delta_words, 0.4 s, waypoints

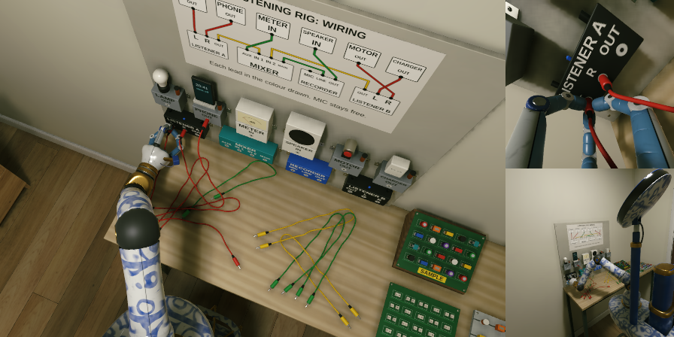R -240 1175 614, 36 7 93, -4 100 -6, 9, tips 0 -14 133, 10 7 133, -10 5 131. Base. Camera 1282, 1 93 38, 100 -1 0

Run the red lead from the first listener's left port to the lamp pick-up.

R right 1 down 1 tipaway 0 open 12t500494500i506503500m495504500 B500500500
